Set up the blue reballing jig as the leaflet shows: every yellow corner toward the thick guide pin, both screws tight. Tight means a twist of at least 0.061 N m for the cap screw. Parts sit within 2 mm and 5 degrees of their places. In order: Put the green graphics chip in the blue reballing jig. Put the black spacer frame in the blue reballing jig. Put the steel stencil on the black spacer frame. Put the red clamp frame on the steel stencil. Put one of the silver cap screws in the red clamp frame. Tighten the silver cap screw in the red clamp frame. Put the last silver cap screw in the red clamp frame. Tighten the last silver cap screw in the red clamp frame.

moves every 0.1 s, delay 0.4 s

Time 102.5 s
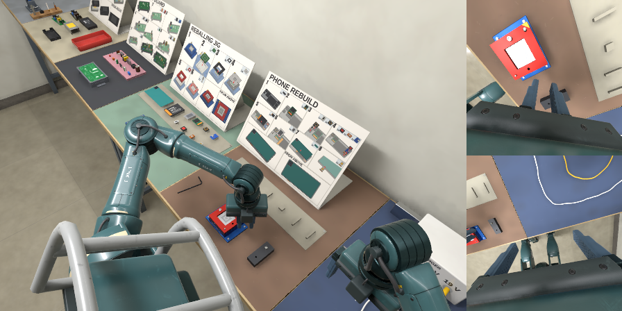C547 R563659305500600500559500419110e579637240 L514710374500600500600500508024e444646403

L518502485500463500500
L516503486500469500500
L513505488500475500500
L508506493500483500500
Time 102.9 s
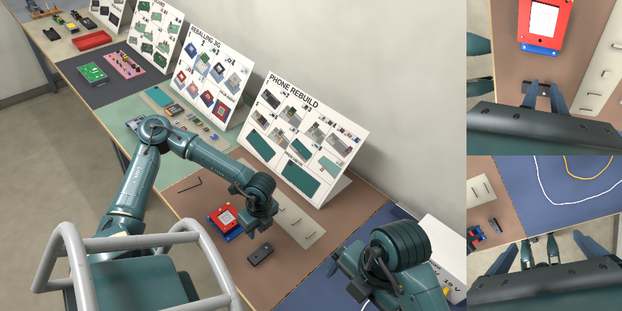C547 R563659305500600500559500419110e579637240 L521710368500600500574500567024e454643400

L504506496500490500500
L502504498500495499500
L501503499
hold
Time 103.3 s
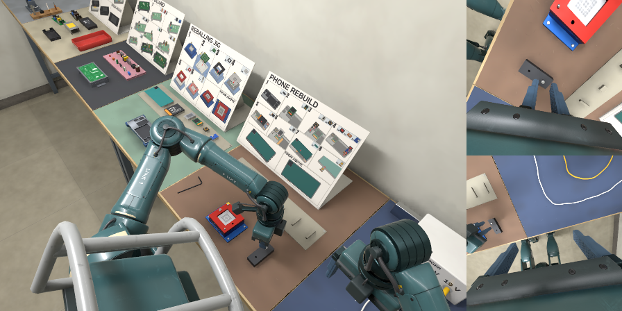C547 R563659305500600500559500419110e579637240 L528711362500600500540500592024e463640397

hold
hold
hold
hold
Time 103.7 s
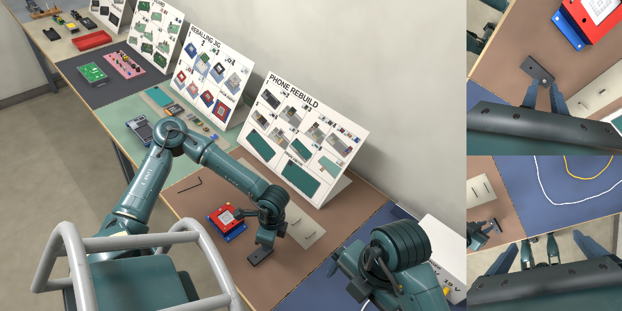C547 R563659305500600500559500419110e579637240 L528713362500600500534500594024e465641397

L500506500499499500492
L501512501
L501513501500500500500
L500509500
L500506499
L500503500
L500501500
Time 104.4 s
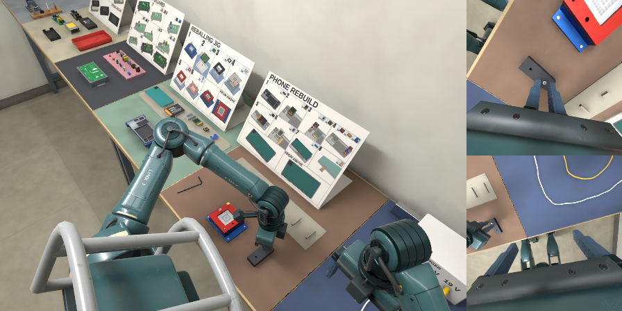C547 R563659305500600500559500419110e579637240 L528716362500600500533500594016e465642397

L500500500500500500484
hold
hold
hold
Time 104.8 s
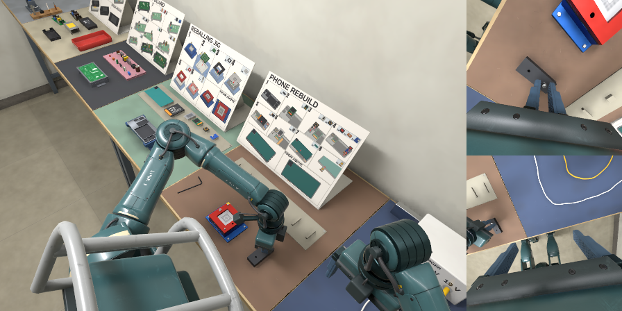C547 R563659305500600500559500419110e579637240 L529718362500600500534500594016e466643397

hold
hold
hold
hold
L500492500500498500500
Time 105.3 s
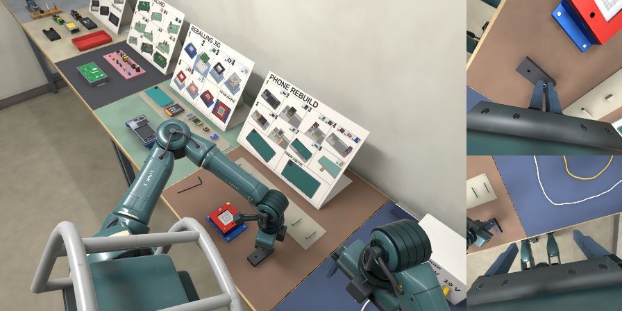C547 R563659305500600500559500419110e579637240 L529718362500600500534500594007e466644397

L499484500500495500500
L497479502500483500500e493486498
L494479504500469501500e490485498
L490483508500460501500e486487500
L487489510499457500500e483490501
L486493510499455500500
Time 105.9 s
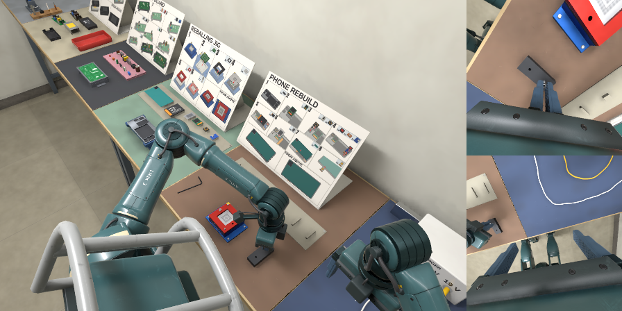C547 R563659305500600500559500419110e579637240 L528715362500600500531500595006e465642397

L486496510500455500500
L486499510500455501500
L486500510500456500500
L486500510500455500500e484494500
